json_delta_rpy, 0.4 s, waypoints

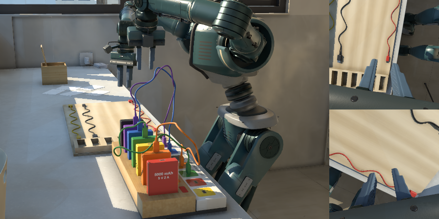R 384 -122 111, 7 7 -100, 65 -76 -1, 30. L 373 163 225, -3 -26 -97, -100 9 1, 27. Base. Camera 704 1497 431, -28 -93 -25, -96 28 1

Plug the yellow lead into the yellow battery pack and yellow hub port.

{"right": {"position": {"x": 76.8, "y": -36.1, "z": -16.7}, "rotation": {"roll": -17.0, "pitch": 11.1, "yaw": 16.7}, "grip": 0.21}, "left": {"position": {"x": 89.0, "y": 10.4, "z": -63.3}, "rotation": {"roll": 23.8, "pitch": -1.4, "yaw": 1.4}, "grip": 0.18}}
